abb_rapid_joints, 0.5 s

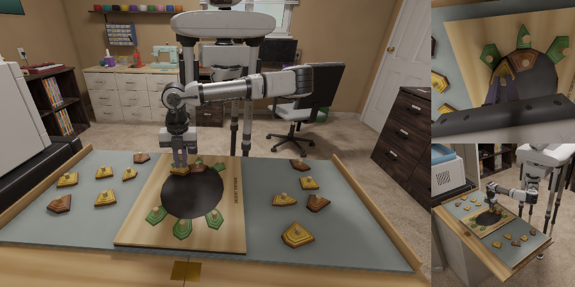R joints -31 106 86 124 75 85 -88, 568 -211 62, 0 1 -100, 9 100 1, 13. Torso joints 512. Base. Camera 1147 -193 449, -86 14 -48, 16 99 1
MoveAbsJ [-30.9,105.6,86.1,124.3,74.7,84.8,-87.9], vmax, fine, tool0;
g_MoveTo 12.7;
Set_torso [512.1];
Set_base [0.0,0.0,0.0];

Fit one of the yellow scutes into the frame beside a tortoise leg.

MoveAbsJ [-30.7,105.1,87.3,124.6,75.8,84.1,-88.1], vmax, fine, tool0;
g_MoveTo 0.0;
Set_base [0.1,0.1,0.0];
